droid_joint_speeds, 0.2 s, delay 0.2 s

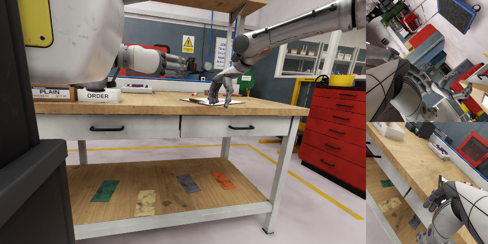R joints -49 83 30 136 72 -39 11, 399 -480 882, 5 2 -100, 93 37 5, 53, tips 13 16 134, 25 86 136, 7 86 136, -11 86 132. L joints 67 17 -92 120 -32 -29 1, 348 -286 994, 61 -79 0, 79 60 10, 45, tips 14 -20 134, 25 -81 135, 6 -81 135, -11 -82 131. Torso joints 655. Camera -224 -185 967, 94 -23 -25, -22 -97 6

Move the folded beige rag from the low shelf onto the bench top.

[0.00, 0.00, 0.00, 0.00, 0.00, 0.00, 0.00, 0.48, 0.000, 0.000, 0.000, 0.000, 0.000, 0.000, 0.000, 0.000, 0.000, 0.000, 0.000, 0.000, -0.01, 0.00, 0.00, 0.00, 0.04, 0.02, 0.04, 0.57, 0.000, 0.000, 0.000, 0.000, 0.000, 0.000, 0.000, 0.000, 0.000, 0.000, 0.000, 0.000, 0.000]
